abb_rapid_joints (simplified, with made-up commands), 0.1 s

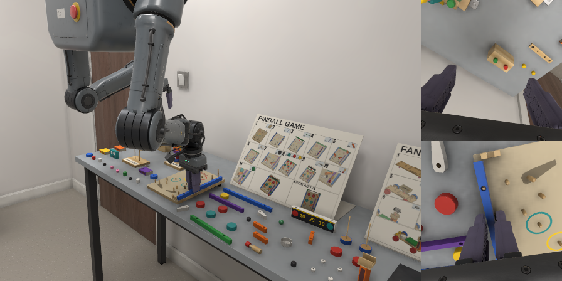R joints -23 12 -30 107 18 -77 14, 253 -135 42, 7 0 -100, -1 100 0, 15. L joints -3 4 4 120 4 -104 19, 434 302 251, 22 7 -97, -43 90 -3, 94. Torso joints 616. Base. Camera -486 -938 536, 68 67 -28, 71 -71 3
T_ROB_R: MoveAbsJ [-23.3,12.0,-30.0,106.5,18.0,-76.6,14.1], v10, fine, tool0;
T_ROB_R: g_MoveTo 14.8;
T_ROB_L: MoveAbsJ [-3.1,4.1,3.6,119.6,4.5,-104.2,18.9], v10, fine, tool0;
T_ROB_L: g_MoveTo 94.0;
Set_torso [616.1];
Set_base [0.0,0.0,0.0];

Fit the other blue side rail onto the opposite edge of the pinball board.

T_ROB_R: MoveAbsJ [-23.6,12.3,-26.2,110.0,12.6,-80.2,8.2], v200, fine, tool0;
T_ROB_R: g_MoveTo 20.8;
T_ROB_L: MoveAbsJ [-3.0,4.1,3.6,119.6,4.5,-104.2,18.9], v10, fine, tool0;
